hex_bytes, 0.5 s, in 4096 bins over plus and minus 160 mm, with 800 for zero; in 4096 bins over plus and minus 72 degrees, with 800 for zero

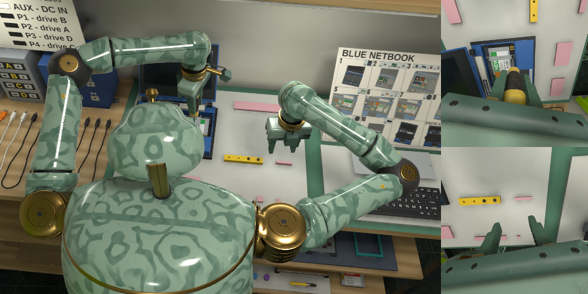R 200 871 650, -1 100 6, 100 1 9, 52. L -47 825 764, 0 100 0, -39 0 -92, 29. Base. Camera 1842, 3 80 60, 100 -3 0

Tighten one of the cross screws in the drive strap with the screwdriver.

80080080080080080087E8297D57FB8028031D8FF3800800800
